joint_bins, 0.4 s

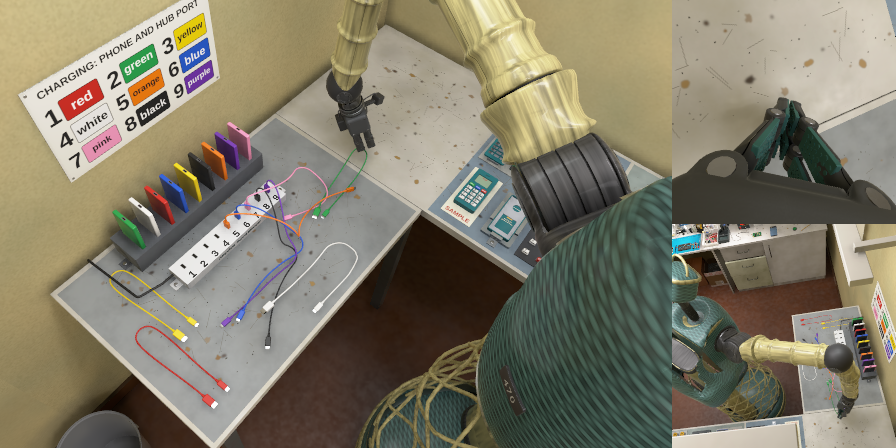R joints 149 61 -54 108 -62 -23 -14, 165 -776 59, -33 0 -94, -2 100 1, 2. Torso joints 806. Camera 506 108 1117, -17 -51 -84, -98 20 7

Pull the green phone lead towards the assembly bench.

150 115 90 130 171 134 72 0 127
